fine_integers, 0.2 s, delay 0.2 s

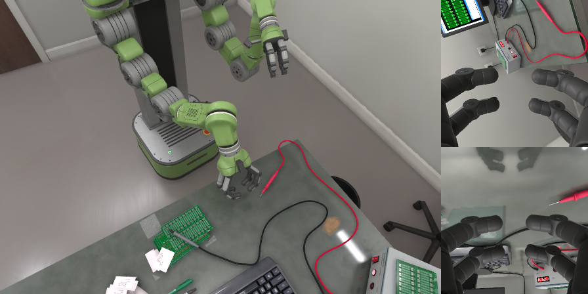R 746 -137 68, 51 -2 -86, 8 100 3, 22, tips 18 -19 131, 18 19 131, -18 19 130, -18 -19 130. L 551 143 249, 84 -35 -41, -25 41 -88, 32, tips 18 24 131, 18 -24 131, -18 -24 131, -18 24 131. Camera 992 -416 865, -44 33 -84, 58 82 3
74586,-13658,6795,1200,26086,82,2225,1842,-1897,13104,1842,1927,13064,-1842,1900,13046,-1842,-1903,13048,55065,14265,24938,-9306,19498,-10458,3235,1842,2417,13076,1842,-2418,13050,-1842,-2412,13072,-1842,2415,13073

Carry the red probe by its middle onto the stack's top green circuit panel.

74847,-3909,6464,6845,24774,-2081,2228,1842,-1928,13102,1842,1937,13057,-1842,1908,13039,-1842,-1909,13041,55093,14330,24987,-9293,19508,-10461,3240,1842,2502,13094,1842,-2427,13043,-1842,-2386,13037,-1842,2388,13038
